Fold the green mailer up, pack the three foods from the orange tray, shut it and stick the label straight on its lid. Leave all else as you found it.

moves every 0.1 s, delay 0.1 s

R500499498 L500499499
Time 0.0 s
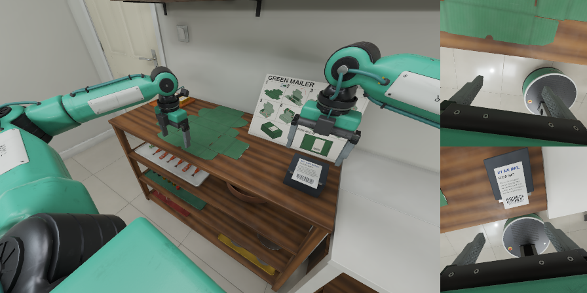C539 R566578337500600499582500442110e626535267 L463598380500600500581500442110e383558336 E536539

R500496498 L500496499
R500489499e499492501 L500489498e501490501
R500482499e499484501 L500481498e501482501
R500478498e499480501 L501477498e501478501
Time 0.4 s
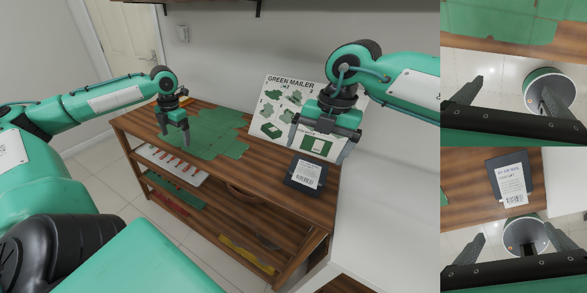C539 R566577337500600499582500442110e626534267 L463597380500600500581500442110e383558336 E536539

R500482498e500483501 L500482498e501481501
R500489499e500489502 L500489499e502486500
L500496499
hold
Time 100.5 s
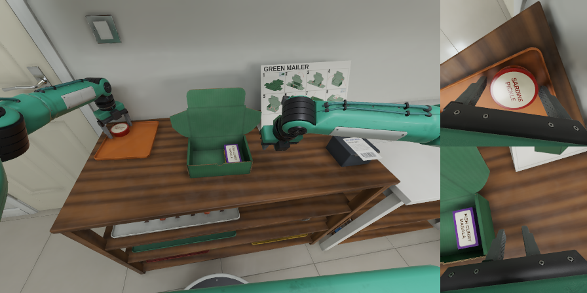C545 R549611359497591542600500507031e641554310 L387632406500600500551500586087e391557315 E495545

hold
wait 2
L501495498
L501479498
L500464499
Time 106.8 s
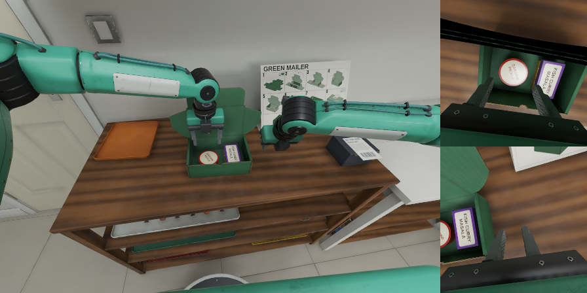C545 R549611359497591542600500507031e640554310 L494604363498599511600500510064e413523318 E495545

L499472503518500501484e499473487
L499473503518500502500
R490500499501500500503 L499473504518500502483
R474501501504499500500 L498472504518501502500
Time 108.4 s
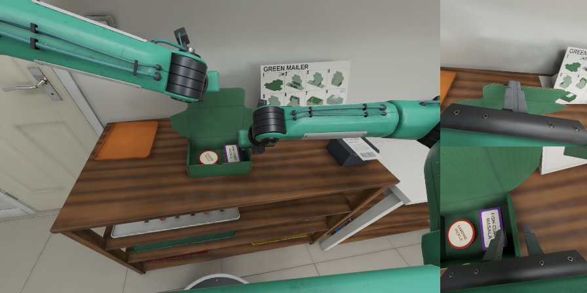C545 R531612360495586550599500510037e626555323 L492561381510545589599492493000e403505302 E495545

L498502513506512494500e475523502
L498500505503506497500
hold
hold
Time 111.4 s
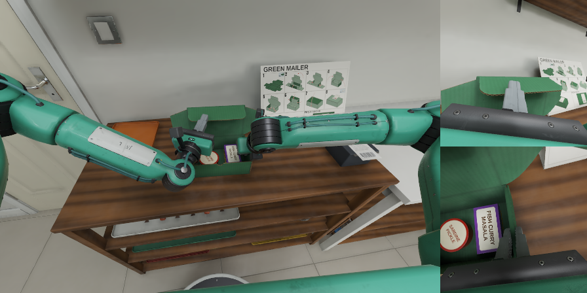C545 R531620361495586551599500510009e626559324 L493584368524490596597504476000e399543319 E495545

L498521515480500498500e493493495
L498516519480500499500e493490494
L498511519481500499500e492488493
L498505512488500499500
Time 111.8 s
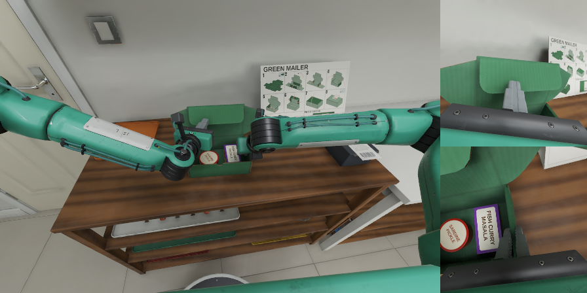C545 R531619361495586551599500510009e626559324 L492591375525517595597494476000e397539317 E495545

R500507499498500500521 L499502503494499500500
R500506499 L497502490494494503500
R500500500498499500518 L495503478490490506510e517485504
R502479500495495498500 L495502471488488507507e520482505
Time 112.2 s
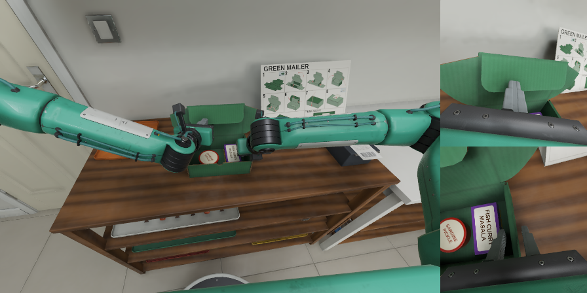C545 R531621360495587550599500511033e626559323 L491592371517529594599495484010e399535316 E495545

R505464500491490495500 L494501470488488507500e520483504
R509466504490486495500 L492503472487489508503
R515477507492485498500 L488503476486492508506
R519484509493484500500 L483502482484499507500
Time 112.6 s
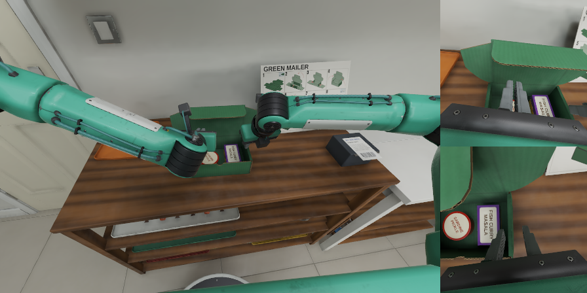C545 R535609363492593537596497529033e630552319 L488594360499548588600505499010e405528317 E495545

R521487508494483500500 L477501490484505506500
R520488508494483500500e516496486 L474501496485510504500e460492474
R519488509494483500500 L474502500487512503506e460494472
R517488511494483500500 L474502501487513502500e461497470
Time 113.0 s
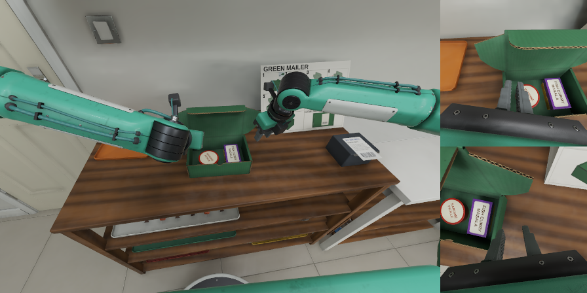C545 R544603367484595525585501552033e638550313 L478595358505566575598510485016e390524306 E495545

R516490513494483500500 L474501502486513502503
R512491515494483500500 L473500502487513502500
R509493517494483500500 L473500502487513503503
R506494520495483500500 L475501503487513503500
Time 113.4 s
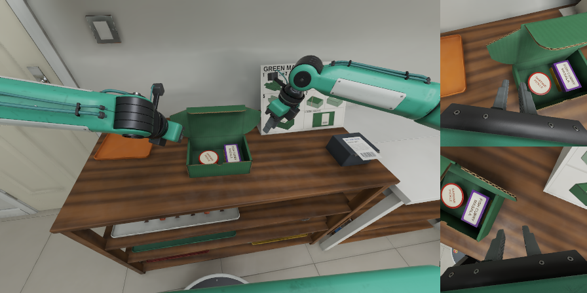C545 R549600374479597511570507571033e638551313 L467595359515580558593508465022e376524294 E495545

R504495523494483500503 L476500504487514502503
R503495524494483499500 L479500506487514502500
R502495523495484499500 L482500509487513503503
R501497514497490500500e485498512 L486501513487513503500
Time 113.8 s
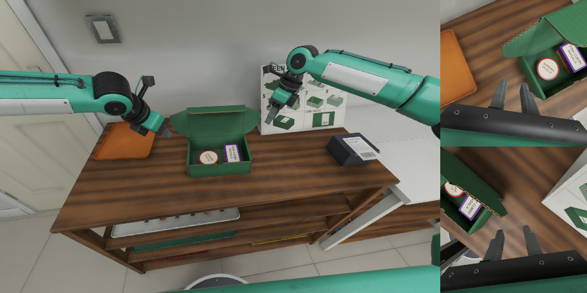C545 R551598384478597497550514585036e630551320 L458595362522590538584502446028e371526289 E495545

L489501516487513503504
L491501518487513503500
L493500520487514503503
L494501523487514503500
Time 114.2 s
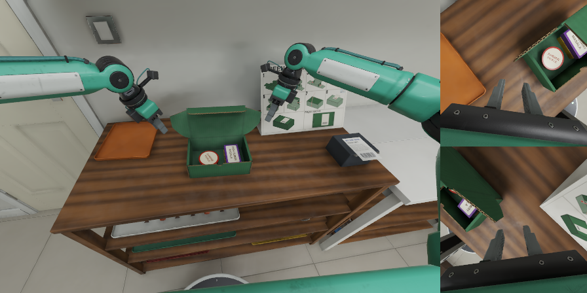C545 R551598385478597495547515587036e629551321 L453596370524596514572492431035e375530296 E495545

R500499499 L496501521488512503500
L498500513493508502500
L499499504498503501500e509500507
hold
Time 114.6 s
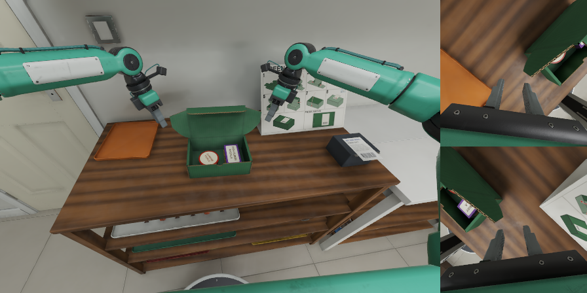C545 R551598385478597495548515587036e629551320 L452597376523597500563485424035e382532303 E495545

hold
hold
L500500499
R492499499499503500500 L508500499499497500500
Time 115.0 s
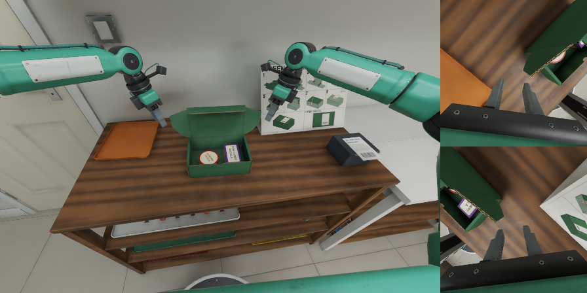C545 R551598385478597495548515587036e629551320 L452596376523597500563485424035e382531303 E495545

R477498497498508500500 L522500500498492500500
R467498497497512499500 L532500501497488500500
R467499497497514499500e479494514 L532500502496485500500e525494515
R475499497496516499500 L525499501496483500500
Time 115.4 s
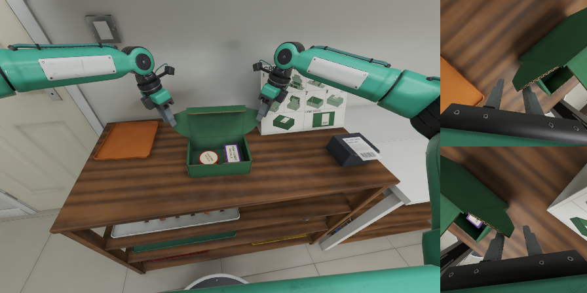C545 R539597384478597495561518577036e622549325 L463597377523597499575482436035e390529308 E495545

R486498497496518499500 L514498500496483500500
R494499496497519500500 L506499498497482500500
R498499495499519500500 L502499495499481500500
R500499494500519500500 L501499493500481500500e500490496
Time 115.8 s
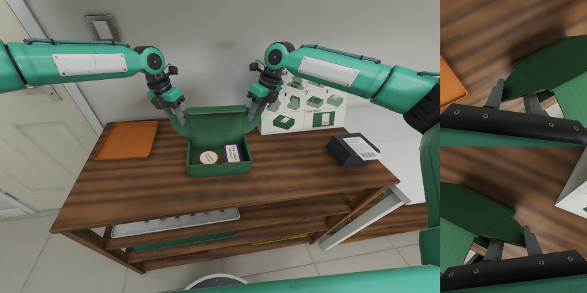C545 R536597383478597497580520557036e621548325 L467597377522597501589480459035e392526309 E495545

R500499493500518500500 L501498493500482500500
R499499493500518500500 L501499494500482501500
R499499493500519499500e503494497 L501499494500481501500
R498499494500519499500 L502499493500481500500
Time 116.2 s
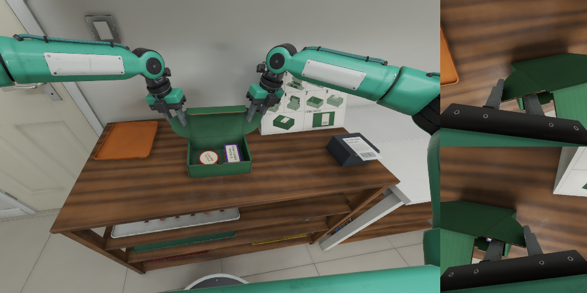C545 R535597380478598503592519534036e623546323 L468597374520598507597481485035e392522306 E495545

R498499494500519499500 L502499493500481500500
R497499494500519500500 L503499494499481500500
R497499494500519500500 L503499495499481501500e509488499
R497499494500518500500 L504499495500481501500e511486499
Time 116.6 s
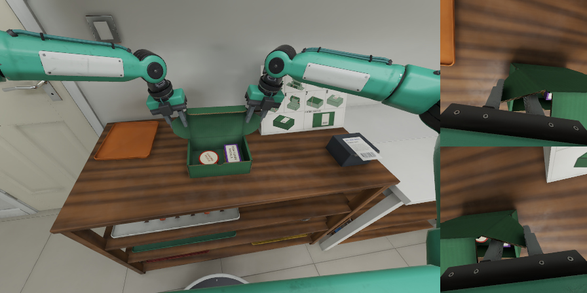C545 R535597379480598508598519510036e624545323 L469597373518598512598481509035e393519305 E495545

R497499494500518499500 L504499495500481501500e511487499
R496499494500519499500 L504499495500482500500e511489500
R495499495500519500500 L504499495500482500500e509493501
R497499497500510500500 Le501505504
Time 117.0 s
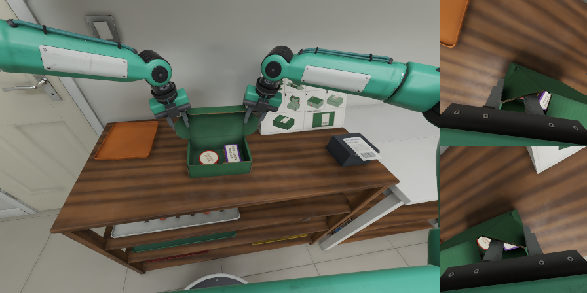C545 R533597376485598514596518480036e623542323 L471597371512598517591482538035e398511304 E495545

R500499500500495500500 L499499500500504500500
R502499502500485500500 L496499502500515500500
R503499502500482500500 L496499502500518500500
R503499503500481500500e499502501 L496499503501519500500
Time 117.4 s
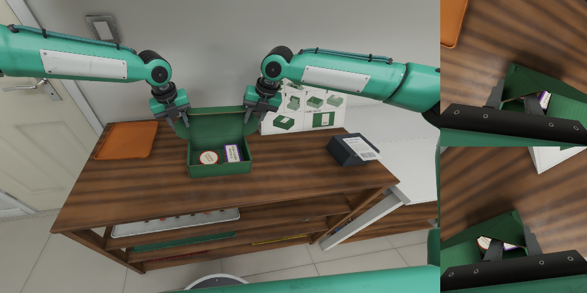C545 R534597377483598511598518495036e624544323 L470596371514598514595482524035e394516305 E495545

R503499503501481500500 L497499503501519500500
R502499503501482500500 L497499502501518499500
R502499503501481500500 L497500503500519500500
R502499503501481500500 L497500503501519500500
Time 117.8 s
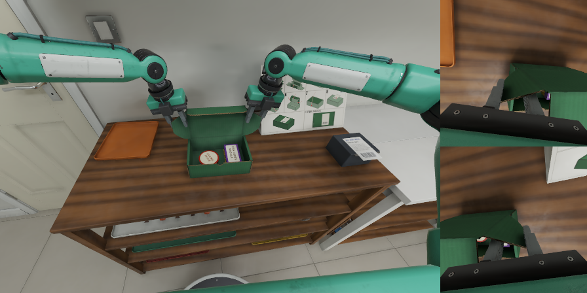C545 R535597379480598507596518523036e624545323 L469596373518598511598482496035e392522306 E495545

R502500503501482500500 L498500503501518500500
R510499498501486500500 L489499496501514500500
R526499489501493500500 L475498484501507500500e479501485
R533499486500500499500 L469499480500500501500
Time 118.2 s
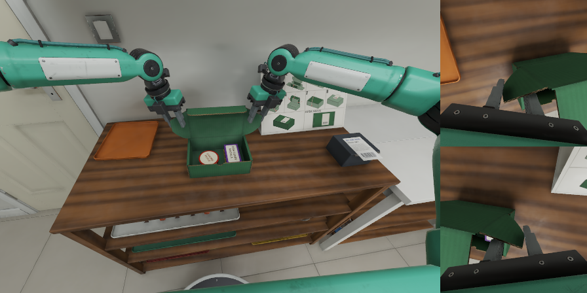C545 R540598378479598504589518542036e628547320 L464597371520598508596482476035e386524303 E495545

R527499490496504498500 L475499486496495501500
R520502498493506497500e502498498 L481502494493494501500
R517504501492507497500e499496500 L483504498491493501500
R512502503493510498500e497498502 L487503501492490502500
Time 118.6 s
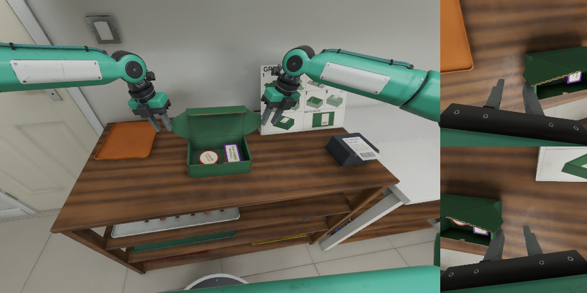C545 R549598377482598499592517535036e632547318 L455597368519598503597482484035e382525300 E495545

R503499507495514499500 L495500506495486501500
R498499508497513499500 L501498508498487500500
R497499504499507499500 L501499504499493500500
hold
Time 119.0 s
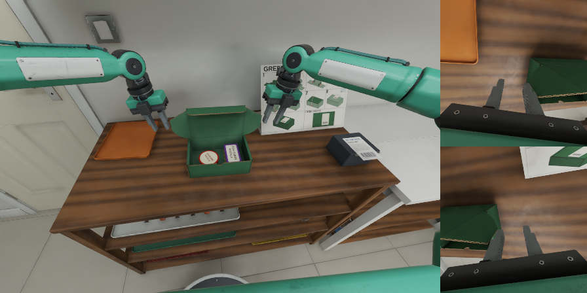C545 R551598379483598495597517517036e630546319 L453598370518598499598482502035e384525301 E495545

hold
hold
hold
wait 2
R500499498
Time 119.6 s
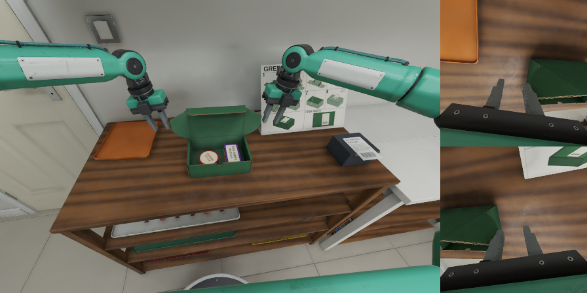C545 R551598379483598495597517517036e630546319 L453597370518598499598482503035e384525301 E495545

L500499499
hold
hold
R495500500498500500500 L504499500498499500500
R491501499496500500500 L508500500495498500500
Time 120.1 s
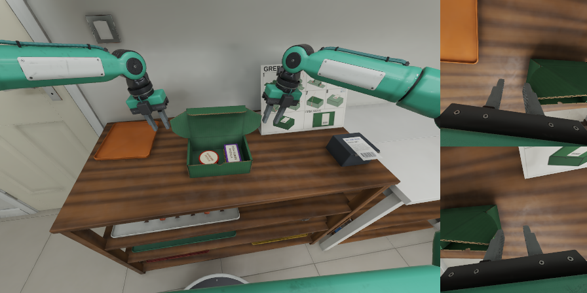C545 R551598379483598495597517517036e630546319 L453597370518598499598482503035e384525302 E495545

R489501493491498499500 L510500495491500499500
R490500485486498498500 L512500487487502498500e514504513
R486500481484498498500 L517500483484502498500
R483501480484499498500 L521500482483501499500
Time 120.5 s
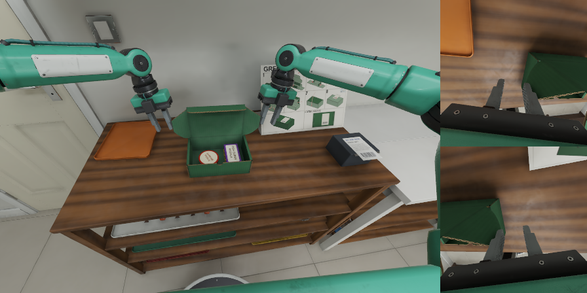C545 R546599376485597480597518516035e623546324 L458598368519597484598481505035e390527307 E495545

R479501482484499498500 L524500485483500499500
R477500486483499498500 L525501489484500499500
R477502490482499497500 L525502495483501499500
R479505494484500497500 L522505498484501499500
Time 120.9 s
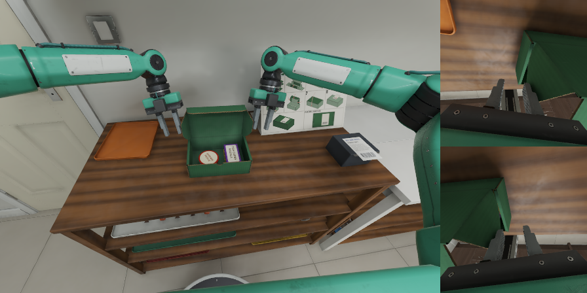C545 R538599369489589456597518513036e612549331 L468598362521590460598481509035e400532315 E495545

R487508493497500499500e488502506 L514508495497501500500e515505509
R496511490512500501500 L506511490511500502500e494490493
R499515486518499501500 L503515486518501503500e486487488
R500516488519499501500 L502516488519501503500e486488488
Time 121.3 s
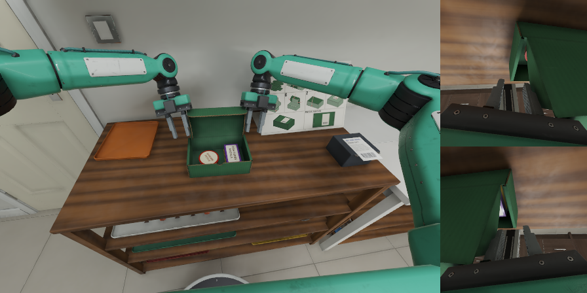C545 R534602367489590459597518513036e615548330 L473600361520590462598481508035e399529314 E495545

R500517491520499501500 L502517491519501503500e489487489
R500518492520499501500 L502518492519501503500
R500518493519500501500 L501518493519501504500
R500519494519500500500 L499515493518501504506
